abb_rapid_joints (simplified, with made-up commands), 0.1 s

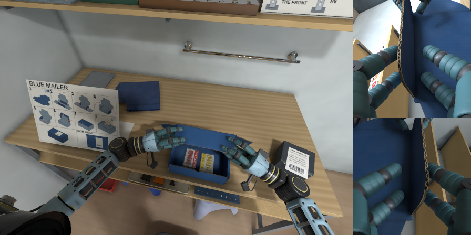R joints -8 27 -13 102 129 -51 -123, 442 -82 1031, 39 91 16, -39 1 92, 23, tips 19 -19 131, 19 20 131, -19 18 131, -19 -18 131. L joints -8 28 -14 102 129 -50 -123, 441 78 1033, 39 -91 15, 39 1 -92, 22, tips 19 20 131, 19 -19 131, -19 -19 131, -19 20 131. Torso joints 800. Base. Camera 127 18 1497, 64 16 -75, 24 -97 0
T_ROB_R: MoveAbsJ [-8.3,27.4,-12.7,101.6,128.8,-51.4,-122.9], v10, fine, tool0;
T_ROB_R: g_MoveTo 23.1;
T_ROB_R: Set_thumb [18.7,-19.0,130.9];
T_ROB_R: Set_index [18.6,20.3,131.4];
T_ROB_R: Set_middle [-18.6,18.1,130.8];
T_ROB_R: Set_ring [-18.6,-18.1,131.0];
T_ROB_L: MoveAbsJ [-7.9,28.3,-14.0,102.3,129.3,-50.0,-123.2], v10, fine, tool0;
T_ROB_L: g_MoveTo 22.3;
T_ROB_L: Set_thumb [18.6,19.5,131.3];
T_ROB_L: Set_index [18.6,-18.9,130.5];
T_ROB_L: Set_middle [-18.6,-19.5,131.2];
T_ROB_L: Set_ring [-18.6,19.6,131.1];
Set_torso [799.8];
Set_base [0.0,0.0,0.0];

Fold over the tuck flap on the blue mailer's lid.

T_ROB_R: MoveAbsJ [-6.7,37.0,-16.9,109.0,127.5,-40.5,-99.0], v400, fine, tool0;
T_ROB_R: g_MoveTo 24.8;
T_ROB_R: Set_thumb [18.7,-19.6,130.9];
T_ROB_R: Set_index [18.6,21.0,130.8];
T_ROB_R: Set_middle [-18.6,19.7,130.8];
T_ROB_R: Set_ring [-18.6,-19.6,131.0];
T_ROB_L: MoveAbsJ [-5.9,38.0,-18.4,109.3,128.5,-39.2,-99.6], v400, fine, tool0;
T_ROB_L: g_MoveTo 22.5;
T_ROB_L: Set_thumb [18.6,19.6,131.3];
T_ROB_L: Set_index [18.6,-19.6,131.4];
T_ROB_L: Set_middle [-18.6,-19.7,131.1];
T_ROB_L: Set_ring [-18.6,20.2,130.9];
Set_base [0.0,-0.1,0.0];
